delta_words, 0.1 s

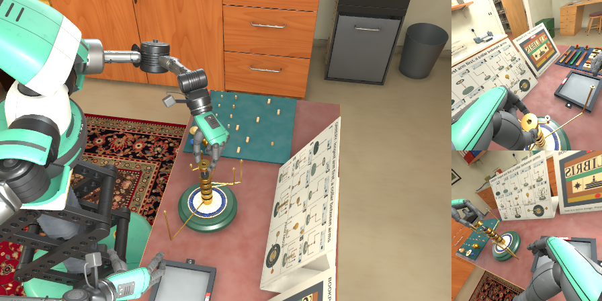R -233 946 518, -14 48 87, 96 27 1, 96, tips 15 -12 123, 21 106 124, 4 106 125, -13 107 122, -28 104 102. L -75 906 768, -23 93 -28, -76 1 65, 16, tips 15 -25 124, 15 -66 125, 7 -45 63, -10 -43 56, -22 -42 51. Base. Camera 1869, -2 74 67, 100 2 0

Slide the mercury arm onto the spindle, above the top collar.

R right 0t500500500i500500500r500500500 L down 4 close 15t502485496i502514496m500500500r500500500l500500500 B500500500
